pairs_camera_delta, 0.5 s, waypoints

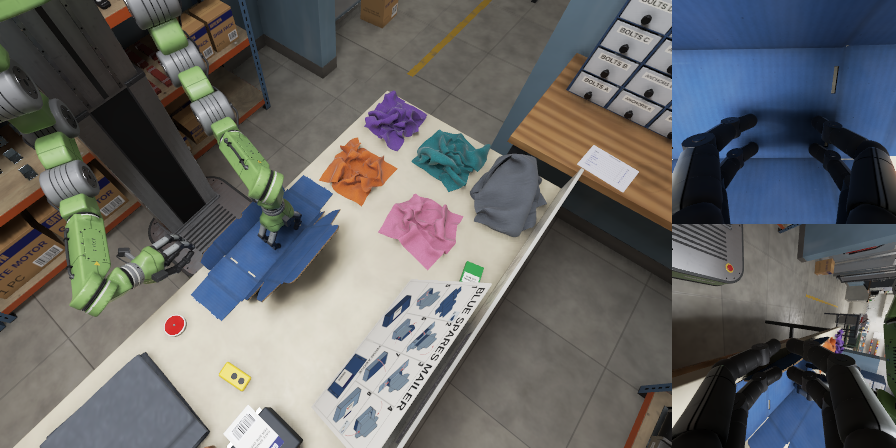R -412 65 1010, 44 -35 83, 29 -82 -50, 5, tips 18 -11 147, 18 10 146, -18 10 147, -18 -10 147. L -159 25 1101, 3 46 89, 63 -70 34, 60, tips 18 38 146, 18 -38 146, -18 -38 147, -18 38 146. Base. Camera 1806, -2 -45 -89

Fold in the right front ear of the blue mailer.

R: position x=-6 y=-2 z=+5 rotation rx=+1.1 ry=-0.2 rz=-1.1 grip=+1 thumb thumb_x=+0 thumb_y=+0 thumb_z=+0 index index_x=+0 index_y=+0 index_z=+0 middle middle_x=+0 middle_y=+0 middle_z=+0 ring ring_x=+0 ring_y=+0 ring_z=+0 | L: position x=-2 y=+3 z=+15 rotation rx=+0.8 ry=-0.3 rz=+0.4 grip=+2 thumb thumb_x=+0 thumb_y=+0 thumb_z=+0 index index_x=+0 index_y=-2 index_z=+2 middle middle_x=+0 middle_y=+0 middle_z=+0 ring ring_x=+0 ring_y=+1 ring_z=+1 | base forward=+0 left=+0 turn_left=+0.0
